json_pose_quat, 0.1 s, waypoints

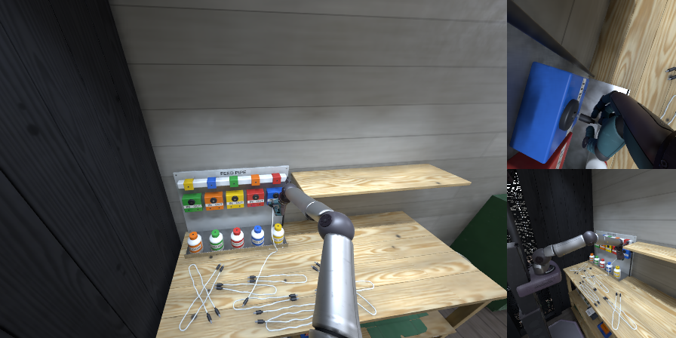R 809 -66 234, 47 68 -56, 2 -64 -77, 7, tips 17 31 106, 18 63 108, 7 44 72, -10 41 62, -22 39 57. Base. Camera 34 141 928, 87 -11 -47, -13 -99 0
{"arm": {"position": [0.809, -0.066, 0.234], "rotation": [0.413, -0.878, 0.096, -0.222], "gripper": 0.007, "thumb": [0.017, 0.031, 0.106], "index": [0.018, 0.063, 0.108], "middle": [0.007, 0.044, 0.072], "ring": [-0.010, 0.041, 0.062], "little": [-0.022, 0.039, 0.057]}, "base": [0.000, 0.000, 0.000]}

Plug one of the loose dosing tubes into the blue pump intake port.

{"arm": {"position": [0.808, -0.065, 0.233], "rotation": [0.412, -0.879, 0.101, -0.218], "gripper": 0.006, "thumb": [0.017, 0.032, 0.106], "middle": [0.007, 0.043, 0.074], "ring": [-0.010, 0.041, 0.065], "little": [-0.021, 0.039, 0.059]}}
